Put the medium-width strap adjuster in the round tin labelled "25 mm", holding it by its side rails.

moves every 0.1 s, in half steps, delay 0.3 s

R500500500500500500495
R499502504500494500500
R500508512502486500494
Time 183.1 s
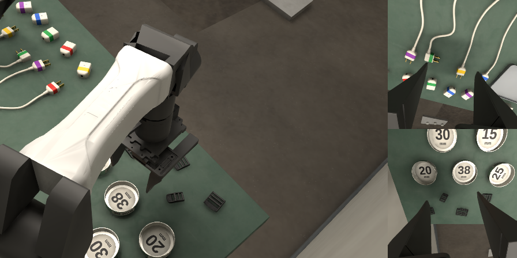C554 R499652328498600498420500561075 L406660424499600498420501561075

R499514520504474499500
R499520531506464501495
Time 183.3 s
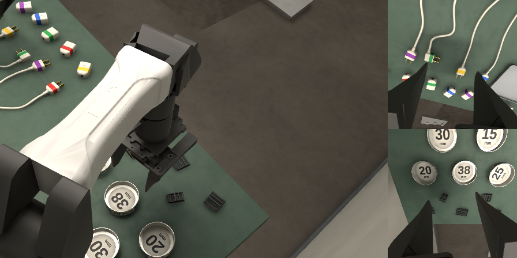C554 R499652328498600498420500560070 L406660424499600498420501561075

R497524533506460501500
R498526535504458501495
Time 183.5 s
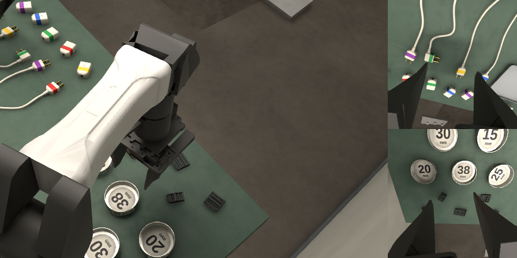C554 R499652329499600499417499556064 L406660424499600498420501561075

R496528535504458501500
R496528537506458501495
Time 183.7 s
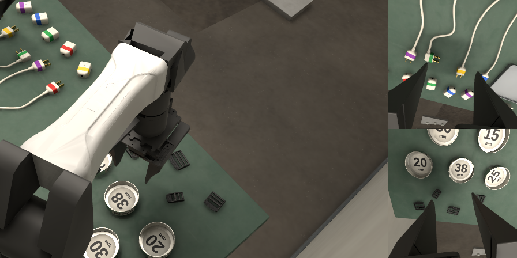C554 R499654332499600502411498545059 L406660424499600498420501561075

R496526539508460501500
R496528537506458501500
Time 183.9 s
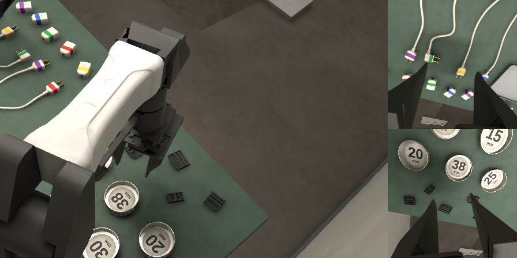C554 R499656335498600503405498532054 L406660424499600498420501561075

R494532536504458501500
R494534536505458503500
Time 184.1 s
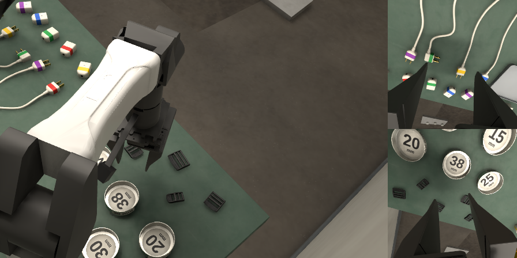C554 R499658338498600506402497519049 L406660424499600498420501561075

R494534537505458503500
R494536537504458501500
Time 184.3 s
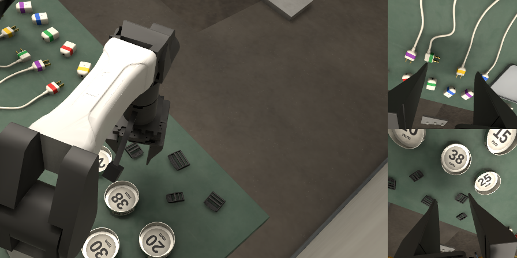C554 R499660342497600507400497505049 L406660424499600498420501561075

R494538537504458501500
R492538540506458501500
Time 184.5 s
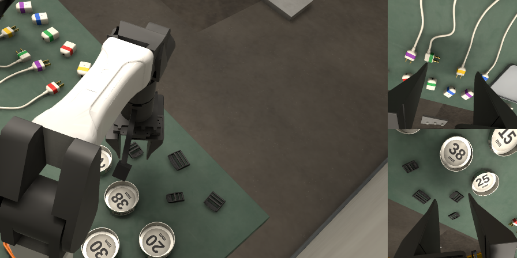C554 R498663345496599509400497491049 L406660424499600498420501561075

R492542540506458501500
R492546540504458501500
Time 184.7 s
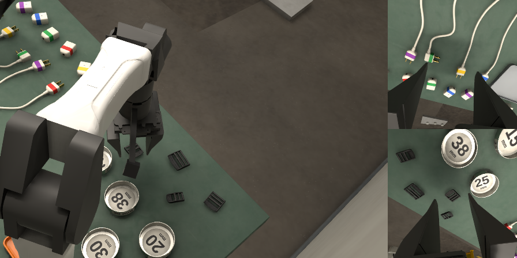C554 R498666349495599510403497478049 L406660424499600498420501561075

R492548538502462502500
R493548534502466502500
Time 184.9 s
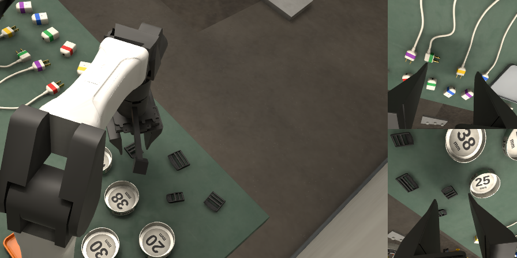C554 R498669353493599512407498464049 L406660424499600498420501561075

R495542531504472501500
R496538527502478502500
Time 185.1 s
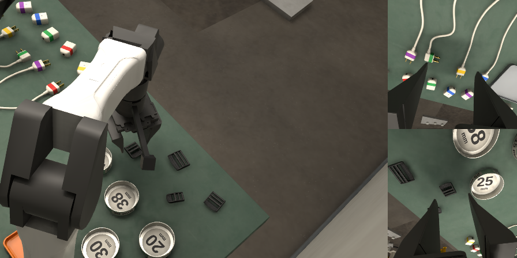C554 R497672357491599513412499452049 L406660424499600498420501561075

R495532517500486502500
hold
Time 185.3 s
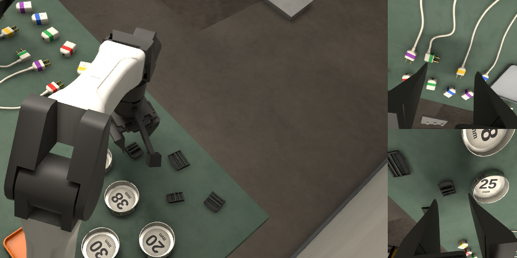C554 R497676360490599513418499443049 L406660424499600498420501561075

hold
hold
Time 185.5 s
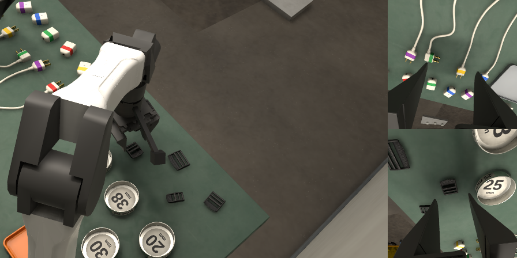C554 R497679362489598514422500438049 L406660424499600498420501561075

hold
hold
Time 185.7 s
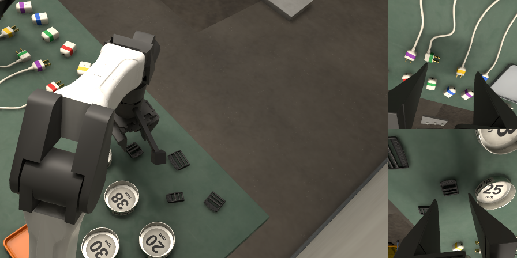C554 R497680363489598514422500437049 L406660424499600498420501561075

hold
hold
